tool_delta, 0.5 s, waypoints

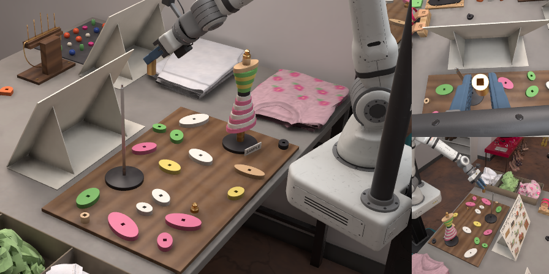R -107 756 1612, -62 70 35, 48 0 88, 23. Camera 1144, 2 52 85, 100 -4 0

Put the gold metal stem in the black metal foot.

R518470523454500546478
